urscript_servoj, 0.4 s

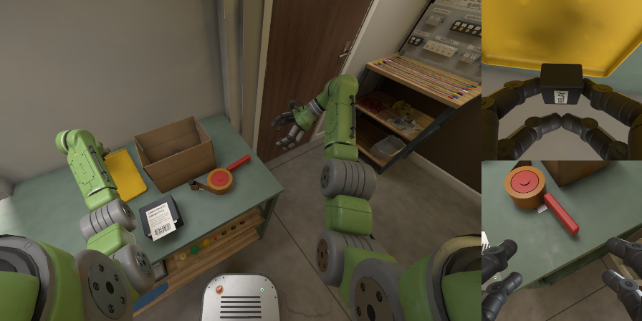R joints 12 30 60 18 105 -150 63, 617 -151 1061, -3 64 -77, 100 5 0, 85, tips 19 -50 147, 18 50 146, -18 50 146, -18 -50 146. L joints 38 22 38 46 15 -79 -56, 607 647 951, 42 49 -77, -75 66 0, 30, tips 19 22 146, 18 -24 146, -18 -6 141, -18 7 141. Torso joints 715. Base. Head 0 52. Camera 110 2 1554, 61 0 -79, 0 -100 0
servoj([0.2116, 0.5286, 1.0450, 0.3226, 1.8270, -2.6197, 1.0954]) # right
rq_move(84) # right
set_thumb([0.019, -0.050, 0.147]) # right
set_index([0.018, 0.050, 0.146]) # right
set_middle([-0.018, 0.050, 0.146]) # right
set_ring([-0.018, -0.050, 0.146]) # right
servoj([0.6634, 0.3872, 0.6713, 0.8004, 0.2583, -1.3818, -0.9838]) # left
rq_move(194) # left
set_thumb([0.019, 0.022, 0.146]) # left
set_index([0.018, -0.024, 0.146]) # left
set_middle([-0.018, -0.006, 0.141]) # left
set_ring([-0.018, 0.007, 0.141]) # left
set_torso([0.715])
set_base([0.000, 0.000, 0.0000])
set_head([-0.0012, 0.9084])

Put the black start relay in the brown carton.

servoj([0.2115, 0.5313, 1.0397, 0.3241, 1.8246, -2.6172, 1.0930]) # right
rq_move(83) # right
set_thumb([0.018, -0.050, 0.146]) # right
set_index([0.018, 0.051, 0.146]) # right
set_ring([-0.018, -0.051, 0.146]) # right
servoj([0.5690, 0.3293, 0.9376, 0.8330, 0.4483, -1.8593, -0.9030]) # left
rq_move(223) # left
set_thumb([0.019, 0.007, 0.141]) # left
set_index([0.018, -0.003, 0.139]) # left
set_middle([-0.018, -0.004, 0.140]) # left
set_ring([-0.018, 0.004, 0.140]) # left
set_head([-0.0042, 0.9074])
